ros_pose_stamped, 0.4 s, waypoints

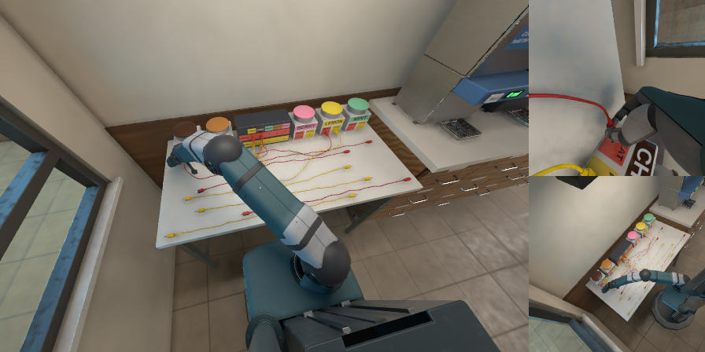R 670 442 35, 66 -19 -73, 5 98 -21, 2, tips 16 35 124, 16 59 126, 7 45 63. Base. Head -12 55. Camera 11 158 733, 56 -12 -82, -21 -98 0
pose: {position: {x: 0.6700, y: 0.4417, z: 0.0353}, orientation: {x: -0.014, y: 0.929, z: -0.109, w: 0.354}}
gripper: {position: 0.0016}
thumb: {thumb_x: 0.0157, thumb_y: 0.0354, thumb_z: 0.1240}
index: {index_x: 0.0156, index_y: 0.0592, index_z: 0.1258}
middle: {middle_x: 0.0067, middle_y: 0.0447, middle_z: 0.0628}
base: {forward: 0.0000, left: 0.0000, turn_left: 0.000}
head: {pan: -0.211, tilt: 0.959}

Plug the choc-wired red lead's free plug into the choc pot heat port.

pose: {position: {x: 0.6878, y: 0.4343, z: 0.0347}, orientation: {x: 0.004, y: 0.928, z: -0.105, w: 0.359}}
gripper: {position: 0.0000}
thumb: {thumb_x: 0.0168, thumb_y: 0.0472, thumb_z: 0.1206}
index: {index_x: 0.0174, index_y: 0.0469, index_z: 0.1217}
middle: {middle_x: 0.0067, middle_y: 0.0448, middle_z: 0.0630}
head: {pan: -0.208, tilt: 0.957}
